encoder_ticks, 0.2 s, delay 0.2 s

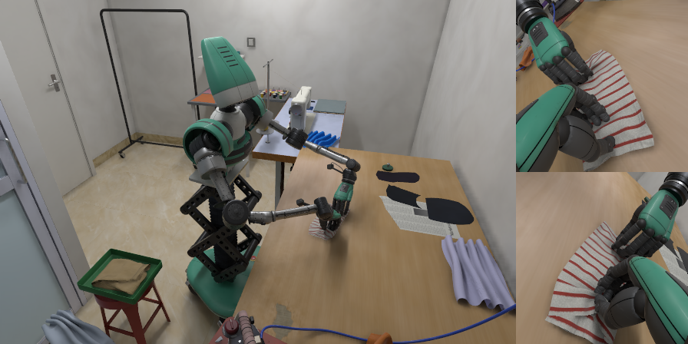R joints 46 34 -49 83 80 -65 -51, 514 -95 814, 1 3 -100, 20 98 3, 0, tips 17 47 118, 21 59 123, 4 59 122, -12 61 122, -28 64 109. L joints 60 17 -54 54 88 -78 -79, 545 53 816, -1 -2 -100, 19 98 -2, 22, tips 15 -27 125, 21 -63 126, 4 -65 125, -13 -64 122, -28 -67 109. Torso joints 274. Base. Camera 616 -1192 1731, -30 81 -51, 94 34 -1
2577,2437,1488,2988,2957,1309,1463,0,17,47,118,21,59,123,4,59,122,-12,61,122,-28,64,109,2733,2246,1428,2666,3045,1159,1153,22,15,-27,125,21,-63,126,4,-65,125,-13,-64,122,-28,-67,109,274,0,0,2048

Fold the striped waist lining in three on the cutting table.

2580,2427,1484,2982,2952,1311,1467,0,17,58,115,21,48,121,4,54,122,-12,57,122,-28,58,109,2740,2243,1405,2662,3061,1174,1155,0,15,-35,125,21,-54,126,4,-59,125,-13,-57,122,-27,-59,109,274,0,0,2048
